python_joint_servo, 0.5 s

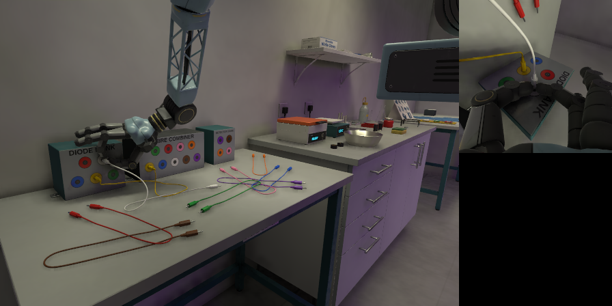R joints -33 72 -32 89 -52 -62 27, 876 325 108, 45 70 -56, 6 59 80, 4, tips 0 -16 159, 30 94 177, 0 11 161, -30 94 177. Torso joints 709. Camera 68 702 330, 62 -74 -24, -76 -65 2
arm.servo_j([-0.577, 1.258, -0.559, 1.561, -0.905, -1.081, 0.469])
arm.gripper.move(0.004)
arm.move_thumb(0.000, -0.016, 0.159)
arm.move_index(0.030, 0.094, 0.177)
arm.move_middle(0.000, 0.011, 0.161)
arm.move_ring(-0.030, 0.094, 0.177)
torso.move(0.709)

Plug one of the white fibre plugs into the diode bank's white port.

arm.servo_j([-0.589, 1.253, -0.553, 1.588, -0.849, -1.074, 0.425])
arm.gripper.move(0.008)
arm.move_thumb(0.000, -0.019, 0.159)
arm.move_middle(0.000, 0.013, 0.161)
